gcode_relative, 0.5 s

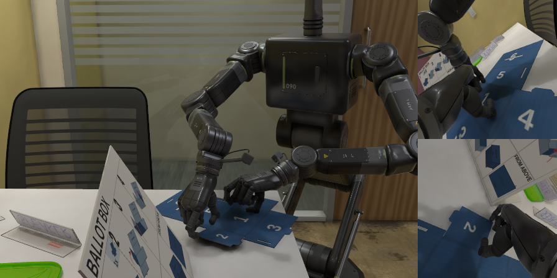R 642 -16 15, -10 7 -99, 100 0 -10, 29, tips 16 18 107, 15 80 109, 6 44 74, -10 40 66, -21 39 59. L 501 -8 17, 36 -30 -88, -69 55 -47, 27, tips 16 -18 106, 16 -76 108, 6 -44 74, -10 -40 66, -22 -39 60. Base. Camera 1323 462 483, -79 -54 -27, -56 83 0

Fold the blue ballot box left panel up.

T1 G91 G1 X-17.1 Y-1.8 Z34.8 A-0.1 B2.2 C0.1 S24.7
T1 M100 (index) 0.4 -3.3 -2.6
T2 G91 G1 X-0.2 Y-0.3 Z0.2 A0.0 B0.0 C0.0 S27.8
